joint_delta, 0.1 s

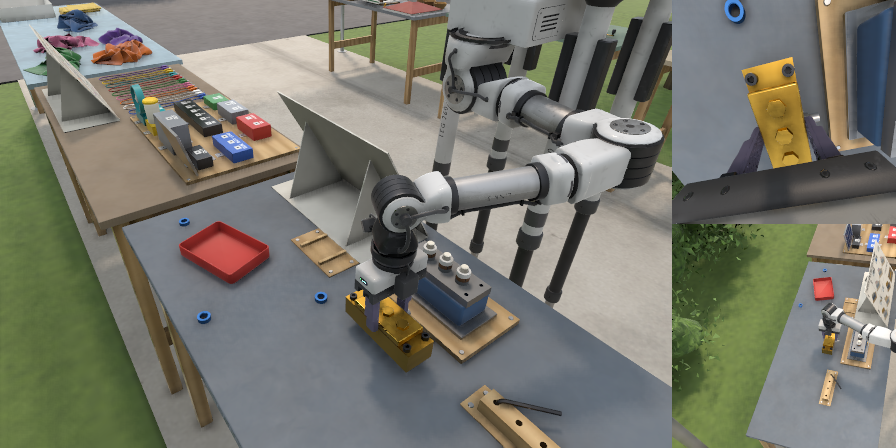R joints -83 91 95 109 91 85 64, 657 223 77, -1 0 -100, -100 1 1, 56. Torso joints 669. Base. Camera 1037 599 639, -48 -66 -58, -81 58 0

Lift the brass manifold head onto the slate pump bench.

R504489516495517487499490 B500500500
